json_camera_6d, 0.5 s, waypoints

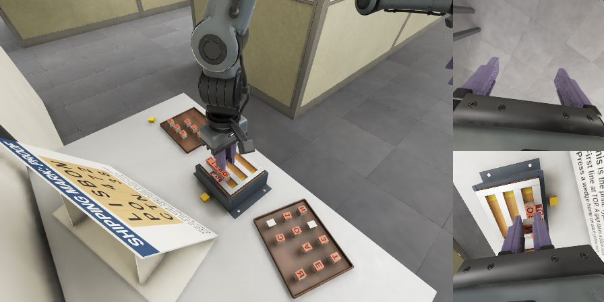R -3 24 548, 2 66 75, -77 49 -41, 19. L 671 -230 652, 2 67 74, 50 -65 57, 94. Camera 561, -2 -67 -74
{"right": {"position": [-0.003, 0.024, 0.548], "rotation": [0.634, 0.569, -0.524, -0.773, 0.485, -0.409], "gripper": 0.019}, "left": {"position": [0.671, -0.230, 0.652], "rotation": [-0.867, -0.359, 0.345, 0.497, -0.652, 0.572], "gripper": 0.094}}

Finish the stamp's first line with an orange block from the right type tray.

{"right": {"position": [0.014, 0.066, 0.558], "rotation": [0.638, 0.565, -0.523, -0.770, 0.488, -0.412], "gripper": 0.009}, "left": {"position": [0.671, -0.231, 0.653], "rotation": [-0.867, -0.359, 0.344, 0.497, -0.652, 0.573], "gripper": 0.094}}
